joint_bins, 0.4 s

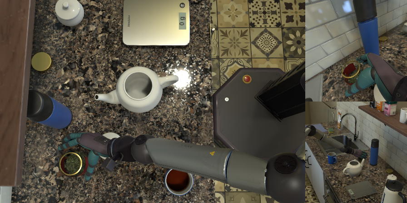R joints 3 81 -46 67 2 -12 119, 734 -385 68, 81 -4 -59, -5 -100 0, 96, tips 15 -12 123, 21 106 124, 4 106 125, -13 107 122, -28 104 102. Torso joints 822. Camera 568 -226 1022, -12 -13 -98, -71 70 -1

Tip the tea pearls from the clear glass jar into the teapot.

128 128 128 128 128 128 128 255 128 128 128 128 128 128 128 128 128 128 128 128 128 128 128 128
